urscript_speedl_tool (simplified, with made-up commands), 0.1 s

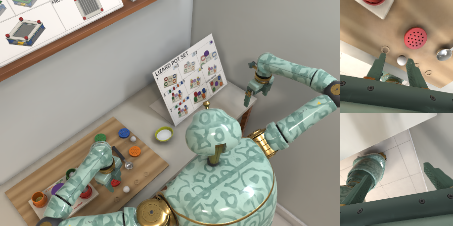R 391 1014 937, 0 100 -1, 81 1 58, 110. L -220 1118 566, 11 99 -6, 44 1 90, 44. Base. Camera 1199, 0 77 64, 100 0 0

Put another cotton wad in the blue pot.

right: speedl(in_tool([0.000, 0.000, 0.000, 0.00, 0.00, 0.00]), a=5)
right: rq_move(0)
left: speedl(in_tool([-0.080, 0.053, 0.027, 0.00, -0.11, 0.17]), a=5)
left: rq_move(153)
set_base([0.000, 0.000, 0.00])
